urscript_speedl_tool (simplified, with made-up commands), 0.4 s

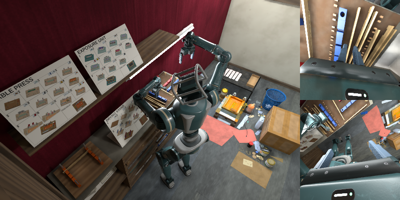R 290 932 1292, 0 100 0, 84 0 54, 110. L 50 1352 1277, 0 100 0, -57 0 -82, 19. Base. Camera 1430, -1 74 67, 100 1 0

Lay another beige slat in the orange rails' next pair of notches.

right: speedl(in_tool([0.000, 0.000, 0.000, 0.00, 0.00, 0.00]), a=5)
right: rq_move(0)
left: speedl(in_tool([-0.003, -0.002, 0.093, 0.00, 0.00, 0.00]), a=5)
left: rq_move(212)
set_base([0.000, 0.000, 0.000])
